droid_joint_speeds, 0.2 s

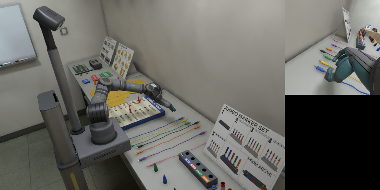R joints -71 78 -63 85 21 40 126, 576 133 88, 54 3 -84, 5 -100 0, 13, tips 14 21 90, 14 58 91, 5 37 62. Torso joints 586. Base. Camera -114 -1189 981, 31 84 -45, 90 -41 -14

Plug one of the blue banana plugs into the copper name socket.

[0.10, 0.27, 0.07, -0.19, 0.05, -0.02, 0.19, 0.84, 0.000, 0.000, 0.000, 0.000, 0.000, 0.000, 0.000, 0.000, 0.000, 0.000, 0.000, 0.000, 0.00]
